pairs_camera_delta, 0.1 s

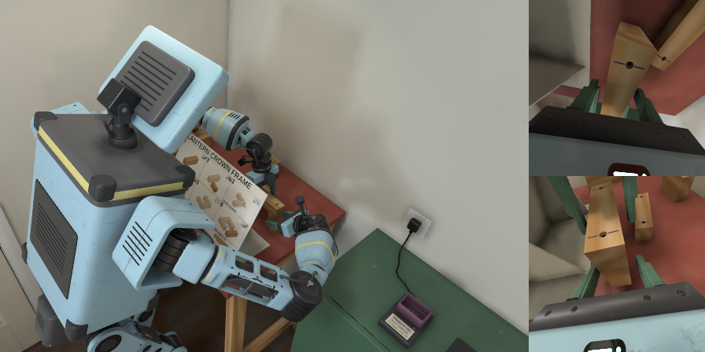R 41 150 1411, -62 -7 78, 74 -39 55, 64. L 4 82 1412, 10 87 49, 74 -39 55, 64. Base. Camera 1072, 8 -76 -65

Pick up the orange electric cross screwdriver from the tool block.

R: position x=+0 y=+0 z=+0 | L: position x=-2 y=-21 z=-11
